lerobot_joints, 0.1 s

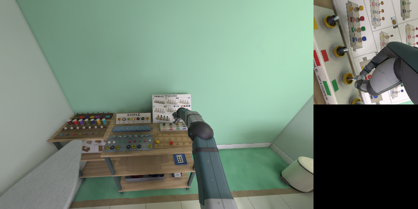R joints -4 57 60 20 -34, 827 42 97, 19 -33 -93, 86 50 0, 3, tips 15 33 124, 16 57 125, 6 45 62. Torso joints 610. Camera 30 180 764, 85 7 -52, 8 -100 0
{"j1.pos": -3.6, "j2.pos": 57.2, "j3.pos": 60.4, "j4.pos": 20.0, "j5.pos": -34.1, "grip.pos": 3, "thumb_x.pos": 15.3, "thumb_y.pos": 32.7, "thumb_z.pos": 124.2, "index_x.pos": 16.1, "index_y.pos": 56.6, "index_z.pos": 125.4, "middle_x.pos": 6.5, "middle_y.pos": 45.4, "middle_z.pos": 62.4, "t1.pos": 609.7}

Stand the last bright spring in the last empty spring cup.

{"j1.pos": -3.7, "j2.pos": 57.7, "j3.pos": 60.5, "j4.pos": 19.2, "j5.pos": -34.1, "grip.pos": 0, "thumb_x.pos": 16.2, "thumb_y.pos": 40.2, "thumb_z.pos": 122.3, "index_x.pos": 16.8, "index_y.pos": 50.3, "index_z.pos": 123.0, "middle_x.pos": 6.4, "middle_y.pos": 44.8, "middle_z.pos": 63.0, "t1.pos": 609.7}
